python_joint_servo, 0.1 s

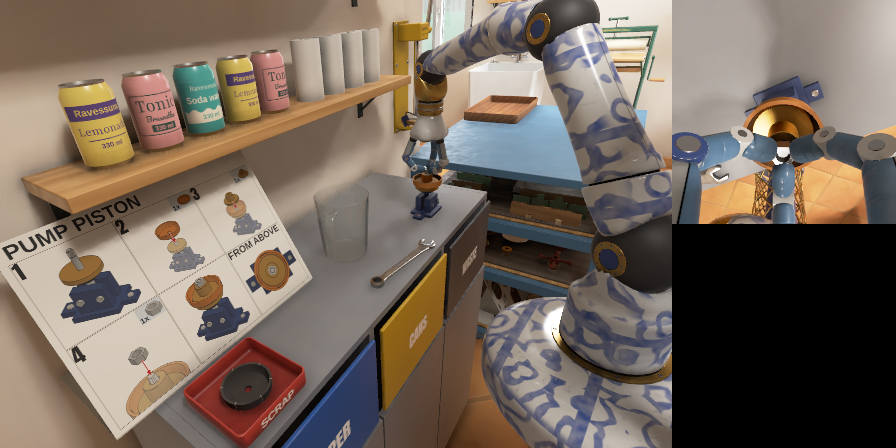R joints 33 31 7 79 -4 69 113, 520 -248 113, 1 -1 -100, -75 -66 -1, 12, tips 0 -15 132, 12 7 132, -12 6 132. Torso joints 510. Base. Camera 62 588 485, 61 -64 -48, -75 -66 -8
arm.servo_j([0.581, 0.540, 0.130, 1.384, -0.071, 1.209, 1.973])
arm.gripper.move(0.012)
arm.move_thumb(0.000, -0.015, 0.132)
arm.move_index(0.012, 0.007, 0.132)
arm.move_middle(-0.012, 0.006, 0.132)
torso.move(0.510)
base.move(0.000, 0.000, 0.000)

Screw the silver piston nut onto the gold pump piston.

arm.servo_j([0.532, 0.533, 0.062, 1.388, -0.038, 1.201, 2.441])
arm.gripper.move(0.000)
arm.move_thumb(0.000, -0.006, 0.126)
arm.move_index(-0.002, 0.000, 0.121)
arm.move_middle(0.002, -0.002, 0.120)
torso.move(0.511)
